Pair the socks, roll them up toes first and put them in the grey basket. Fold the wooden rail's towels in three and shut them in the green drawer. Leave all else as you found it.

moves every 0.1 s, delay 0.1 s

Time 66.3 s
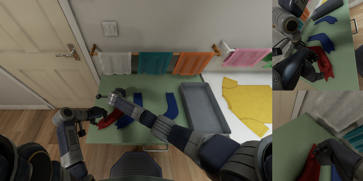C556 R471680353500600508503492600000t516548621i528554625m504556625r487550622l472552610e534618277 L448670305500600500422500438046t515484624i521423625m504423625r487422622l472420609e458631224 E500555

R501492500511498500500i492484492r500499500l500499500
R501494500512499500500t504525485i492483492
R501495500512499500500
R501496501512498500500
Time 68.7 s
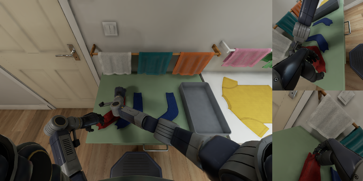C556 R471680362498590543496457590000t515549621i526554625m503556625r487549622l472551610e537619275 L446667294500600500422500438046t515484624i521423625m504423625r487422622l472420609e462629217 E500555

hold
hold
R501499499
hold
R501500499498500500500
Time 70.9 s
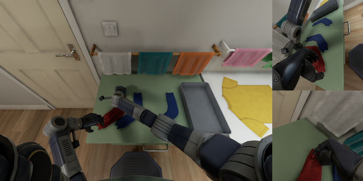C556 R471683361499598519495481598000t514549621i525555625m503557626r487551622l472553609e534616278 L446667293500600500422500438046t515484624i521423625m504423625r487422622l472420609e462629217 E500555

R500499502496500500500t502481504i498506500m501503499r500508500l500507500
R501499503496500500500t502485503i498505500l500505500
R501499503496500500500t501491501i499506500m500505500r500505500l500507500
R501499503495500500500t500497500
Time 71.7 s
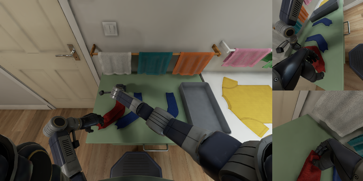C556 R471683364500600505495495600023t515528624i521566625m504566625r487567622l472569609e529611283 L446667293500600500422500438046t515484624i521423625m504423625r487422622l472420609e462629217 E500555

R501498502497500500500t500494500i500505500m500505500r500505500l500505500 L501499498
R501497503498500500500t500496500
R502497501498500500500t500496500i500504500m500504500r500504500l500504500
R502494500
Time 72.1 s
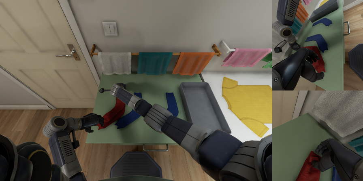C556 R471683365500600501495499600034t515522624i521571625m504571625r487572622l472574610e526607285 L446667293500600500422500438046t515484624i521423625m504423625r487422622l472420609e462629216 E500555

R505489499499499500500
R508483499500498500500
R509479498
R510478497500499500500
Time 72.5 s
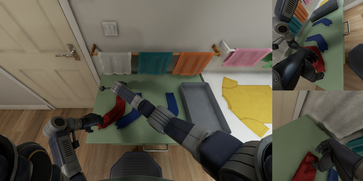C556 R474676365500600501493499600037t515521624i521573625m504573625r487574622l472576610e532611284 L446667293500600500422500438046t515484624i521423625m504423625r487422622l472420609e462629216 E500555

R509480497
R506485498500499500500
R503492499
hold
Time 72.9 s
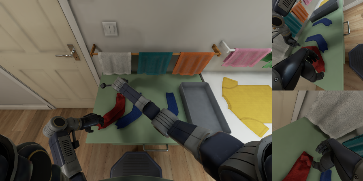C556 R476670364500600500492500600037t515521624i521573625m504573625r487574622l472576610e535614283 L446667293500600500422500438046t515484624i521423625m504423625r487422622l472420609e462629216 E500555

hold
R499499497499500500500t500498500i500501500m500501500r500501500l500501500 L500501504500499501500
R497499495498501500500t500496500i500504500m500504500r500504500l500504500 L499502510499498502500
R495501493497502500500t500496500 L499504515498497503500
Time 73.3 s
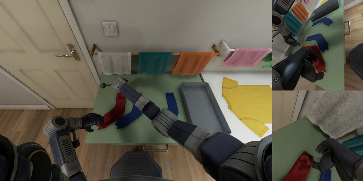C556 R476670364500600499492501600039t515520624i521574625m504574625r487574622l472576610e535614283 L445668294499600499422499437046t515484624i521423625m504423625r487422622l472420609e462629217 E500555

R494502492496502500500t500496500i500503500m500503500r500503500l501503500 L498506518497497504500
R494503492495502500500t500495500i500504500m500504500r500504500l501504500 L498508518496496504500
R495505492495502500500 L499510517496496505500
R496507493496502500500t500494500i500506500m500506500r500506500l500505500 L500511514497496505500
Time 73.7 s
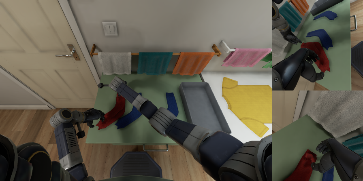C556 R473671360500600493496507600049t515515624i521579625m504579625r487579622l473582610e532612283 L444671302494600493426491433046t515484624i521423625m504423625r487422622l472420609e459631223 E500555

R497507494496502500500t500497500i500503500m500503500r500503500 L500511510497496504500
R498508495496502500500t500496500i500505500m500505500r500505500l500503500 L500512505497497504500
R500511496497501500500t500497500m500503500l500503500 L500513502498498503500
R501514497 L501513500
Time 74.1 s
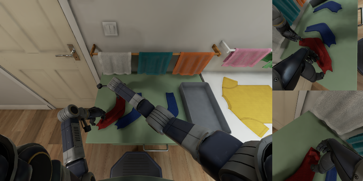C556 R471676358500599486499514599061t515509624i521585625m504585625r487585622l472587610e528609284 L443677306488598488431483430046t515484624i521423625m504423625r487422622l472420609e456631226 E500555

R501515497 L501513499
R501514497l500501500 L501512499
R501510498l500502499 L501508499
R502505499 L501504499
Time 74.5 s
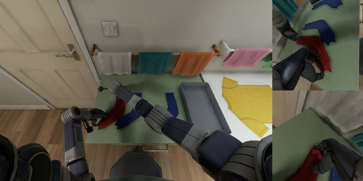C556 R471682357500599486498514599062t515508624i521586625m504585625r487586622l472588609e527608284 L443683306488598488431483430046t515484624i521423625m504423625r487422622l472420609e457631226 E500555

hold
hold
R501499499l499502499
L501499499500499500500
hold
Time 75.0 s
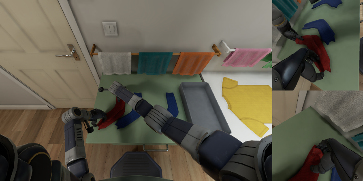C556 R471683357500599486498514599062t515508624i521586625m504585625r487586622l473586610e527608284 L443683306488599488431483430046t515484624i521423625m504423625r487422622l472420609e457631226 E500555

R501500499l499502499 L500501499
Rl499504499
R501501499 L501501499
L501502499
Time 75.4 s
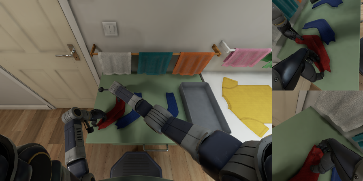C556 R471683357500599486498514599062t515508624i521586625m504585625r487586622l472588610e527608284 L443683306488599488431483429046t515484624i521423625m504423625r487422622l472420609e457631225 E500555

R501501498l500502499
R501502498 L500502498i500499500
Lm500499500
R501502499
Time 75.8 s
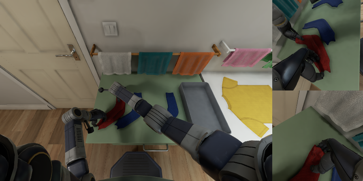C556 R471684358500599486498514599063t515508624i521586625m504586625r487586622l473587610e526608285 L443684306488599488431483429046t515484624i521423625m504423625r487422622l472420609e457631226 E500555

Ri501499500l499502499 Li500499500
R501502498499501500500
Lm500499501
hold
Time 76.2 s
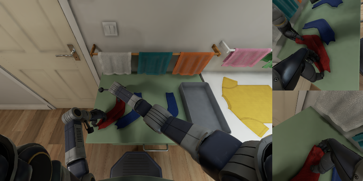C556 R471684358500599487499513599062t515508624i521585625m504585625r487586622l473585610e526608285 L443684306488599488431483429046t515484624i521423625m504423625r487422622l472420609e457631226 E500555

Rm500501501
hold
Ri500501501
Li500498501
Ri500501500
R501501498 L500501497m500498500
L499501496
L499501495i500499500
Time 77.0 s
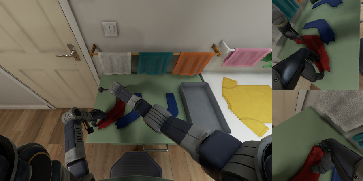C556 R471684358500599486499514599062t515508624i521585625m504585626r487586622l473585610e526608285 L443684306488599488431484429048t515484624i521421626m504421625r487422622l472420609e457631225 E500555

R501500498 L498501494
L498501493
R501500499 L498501493i500501500m500501500
Rm501501500 L498501493
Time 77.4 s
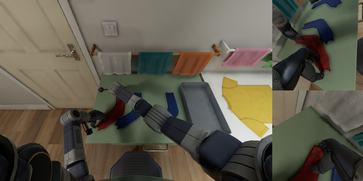C556 R471684357500599486499514599062t515508624i521586625m504586626r487586622l473585610e526608285 L442684304488599488431483429048t515484624i521421626m504421625r487422622l472420609e457631224 E500555

L498500493
Rm500501499 L498500494i501502499
L499501495500500501500
L499501496
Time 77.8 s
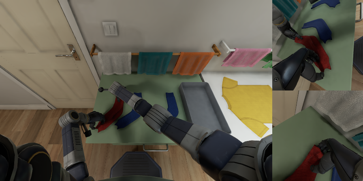C556 R471684357500599486499514599063t515508624i521586625m504586625r487586622l473585610e526608285 L441684302488599488431483429047t515484624i521422625m504422625r487422622l472420609e458631222 E500555

L500500497i500501500
Lm500501500
Rm500500501
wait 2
R501495498 L500496499i499500501
